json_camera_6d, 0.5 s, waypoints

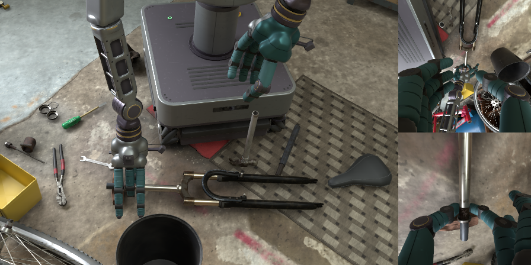R -246 201 1586, -5 82 57, 8 57 -82, 14, tips 0 -24 231, 37 124 232, 0 18 234, -37 125 232. L 141 -143 1273, -34 65 68, 9 74 -66, 59, tips 0 45 232, 37 -42 235, 0 -42 235, -37 -42 235. Camera 1402, 7 -64 -76
{"right": {"position": [-0.246, 0.201, 1.586], "rotation": [0.996, -0.006, 0.093, 0.080, 0.569, -0.818], "gripper": 0.014, "thumb": [0.000, -0.024, 0.231], "index": [0.037, 0.124, 0.232], "middle": [0.000, 0.018, 0.234], "ring": [-0.037, 0.125, 0.232]}, "left": {"position": [0.141, -0.143, 1.273], "rotation": [0.935, 0.165, 0.313, 0.090, 0.744, -0.662], "gripper": 0.059, "thumb": [0.000, 0.045, 0.232], "index": [0.037, -0.042, 0.235], "middle": [0.000, -0.042, 0.235], "ring": [-0.037, -0.042, 0.235]}}

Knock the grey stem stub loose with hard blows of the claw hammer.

{"right": {"position": [-0.246, 0.200, 1.586], "rotation": [0.996, -0.005, 0.094, 0.080, 0.570, -0.818], "gripper": 0.045, "thumb": [0.000, -0.040, 0.232], "index": [0.037, 0.152, 0.216], "middle": [0.000, 0.035, 0.234], "ring": [-0.037, 0.148, 0.219]}, "left": {"position": [0.140, -0.143, 1.273], "rotation": [0.935, 0.165, 0.313, 0.090, 0.744, -0.662], "gripper": 0.058, "thumb": [0.000, 0.045, 0.232], "index": [0.037, -0.041, 0.235], "middle": [0.000, -0.043, 0.235], "ring": [-0.037, -0.041, 0.235]}}
